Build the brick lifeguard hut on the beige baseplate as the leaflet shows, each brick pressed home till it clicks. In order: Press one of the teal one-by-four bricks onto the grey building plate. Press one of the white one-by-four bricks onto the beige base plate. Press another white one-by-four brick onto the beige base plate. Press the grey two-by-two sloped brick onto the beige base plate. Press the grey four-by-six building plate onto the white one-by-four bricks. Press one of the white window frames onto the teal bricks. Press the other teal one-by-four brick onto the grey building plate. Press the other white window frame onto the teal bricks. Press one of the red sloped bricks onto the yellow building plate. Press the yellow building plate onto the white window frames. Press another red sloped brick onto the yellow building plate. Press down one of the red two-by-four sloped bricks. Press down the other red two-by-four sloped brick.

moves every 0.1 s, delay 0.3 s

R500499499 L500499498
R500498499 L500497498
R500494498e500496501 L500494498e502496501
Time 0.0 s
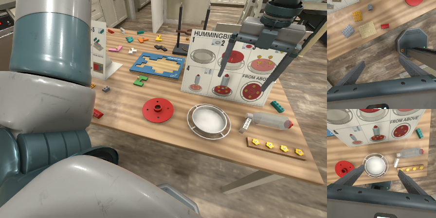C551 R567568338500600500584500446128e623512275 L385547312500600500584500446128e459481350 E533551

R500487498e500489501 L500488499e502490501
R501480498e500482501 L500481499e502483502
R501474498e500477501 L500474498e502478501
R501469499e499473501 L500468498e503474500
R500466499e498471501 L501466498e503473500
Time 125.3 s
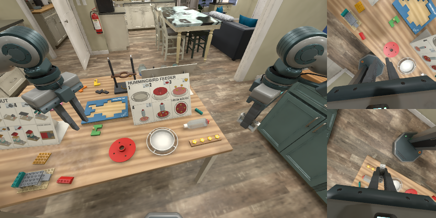C545 R575590322500600500419500442015e651538288 L425589322500600500538500592030e348534285 E500545

B503495488
B506490475
B510483458
B512476445
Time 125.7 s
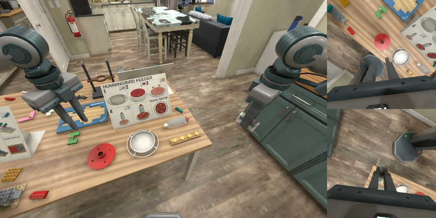C545 R575590323499600500419500442015e650538289 L425589322499600500538500592030e347534286 E500545

B514472437
B515471435
B514474438
B511478446
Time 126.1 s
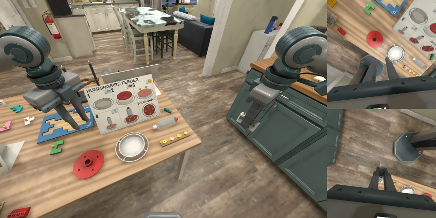C544 R577589323501600500419501441015e658538286 L427590323501600500538499592030e356534292 E500545

B508483459
B505490475
hold
hold
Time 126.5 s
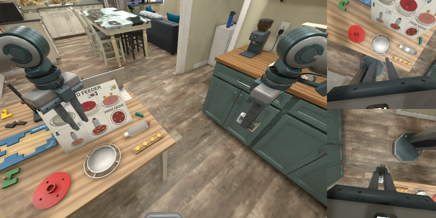C545 R576590322500600500419500442015e651538288 L425589322499600500538500592030e349534285 E500545

hold
hold
hold
hold
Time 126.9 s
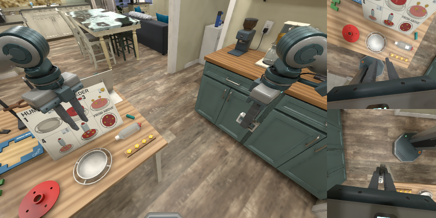C545 R575590322500600500419500442015e651538289 L425589322500600500538500592030e349534286 E500545

hold
hold
hold
L501505508
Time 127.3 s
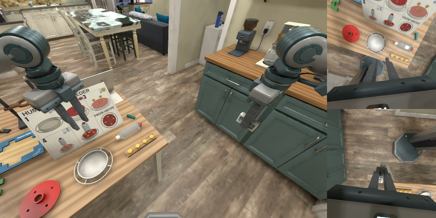C545 R576590323500600500419500442015e652538289 L426589322500600500538500592030e350534286 E500545

L504511518
L507520532
L509526543
L511531551
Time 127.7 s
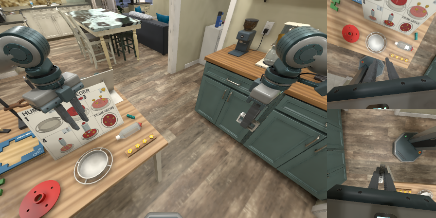C545 R576590323500600500419500442015e652538289 L426589322500600500538500592030e350534287 E500545

L511533554e523514533
L511534556e526513534
L511534556e527512533
L511534557
